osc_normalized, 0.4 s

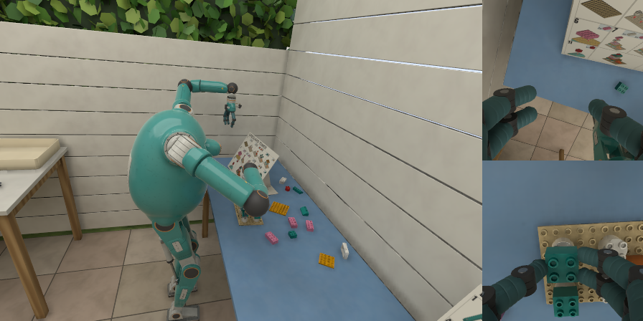R 316 -143 68, 0 1 -100, 7 100 1, 26, tips 0 -22 145, 12 21 146, -12 21 146. L 341 469 331, -1 0 -100, 30 -96 0, 50, tips 0 34 145, 12 -33 146, -12 -33 146. Base. Camera -19 -1117 827, 26 87 -42, 97 -24 9

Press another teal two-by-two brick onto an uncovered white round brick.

[-0.002, 0.001, -0.012, 0.000, 0.000, 0.000, 0.82, 0.000, 0.012, -0.008, 0.000, -0.010, -0.006, 0.000, -0.012, -0.005, 0.000, 0.000, 0.000, 0.000, 0.000, 0.000, 0.21, 0.000, 0.000, 0.000, 0.000, 0.000, 0.000, 0.000, 0.000, 0.000, 0.000, 0.000, 0.000]
